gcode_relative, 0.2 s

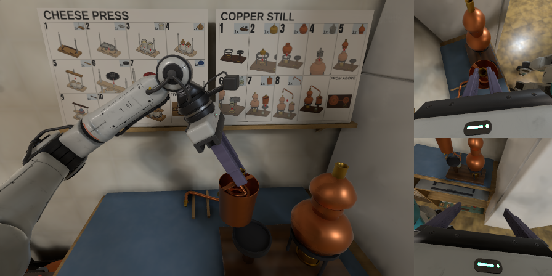R 316 -322 1131, 51 46 -73, 67 -74 0, 128. L 465 205 1121, 26 -45 -85, -87 -48 -1, 23. Base. Head 37 26. Camera 143 56 1388, 71 54 -44, 60 -80 0

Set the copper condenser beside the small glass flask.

T2 G91 G1 X0.6 Y-15.9 Z-1.6 A-0.3 B-0.2 C-8.1 S0.0
